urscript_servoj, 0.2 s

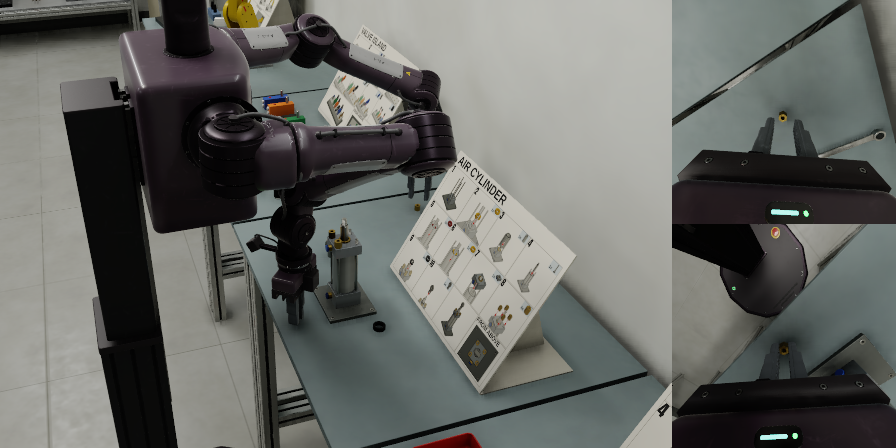R joints 88 2 -130 124 -57 -23 66, 208 -38 19, 0 0 -100, 65 76 0, 12. L joints 87 23 -126 46 -60 23 -6, 622 294 47, 0 -1 -100, 82 -58 0, 27. Torso joints 825. Base. Camera -108 -1211 966, 28 81 -52, 95 -32 0
servoj([1.5300, 0.0421, -2.2645, 2.1581, -0.9864, -0.4000, 1.1470]) # right
rq_move(227) # right
servoj([1.5233, 0.4057, -2.1923, 0.8004, -1.0430, 0.4016, -0.0969]) # left
rq_move(192) # left
set_torso([0.825])
set_base([0.000, 0.000, 0.0000])

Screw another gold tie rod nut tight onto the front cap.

servoj([1.5796, 0.0370, -2.2359, 2.2018, -1.0055, -0.3645, 1.0791]) # right
rq_move(255) # right
servoj([1.5235, 0.4069, -2.1919, 0.8019, -1.0428, 0.4009, -0.0966]) # left
set_base([0.000, 0.000, -0.0002])
